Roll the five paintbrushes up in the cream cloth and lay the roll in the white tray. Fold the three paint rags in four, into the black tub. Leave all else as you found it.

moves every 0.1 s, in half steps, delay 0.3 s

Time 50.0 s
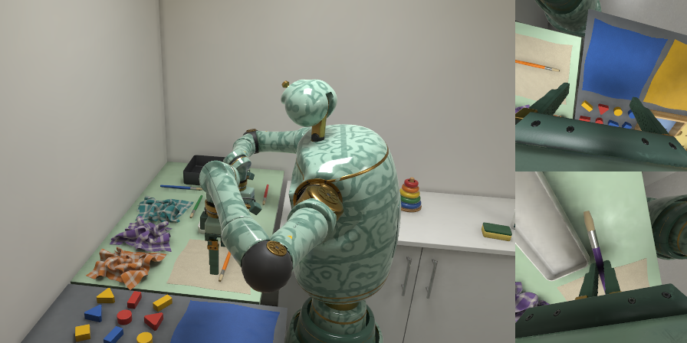C524 R485704592500600500596500472012e494655661 L480671493501600500485500401110e508628427

R475498422499492503500
R475498422499492503500
R476502424498492501500
R481516433498492501500
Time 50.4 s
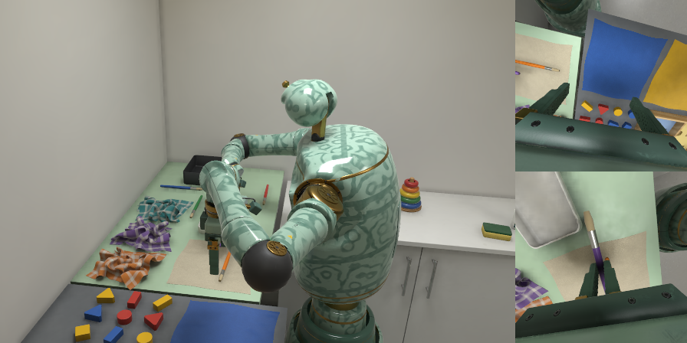C524 R480704577501600501598499478012e487655648 L480671493501600500486500401110e508628427

R486530448498494501500
R492540467
R494544481
R499540490
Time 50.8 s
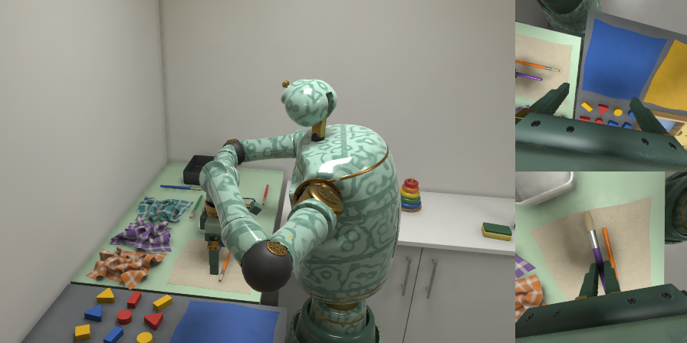C524 R475706560501600500599499484012e482656630 L480671493501600500486500401110e508628427

R501530496
R501516497
hold
hold
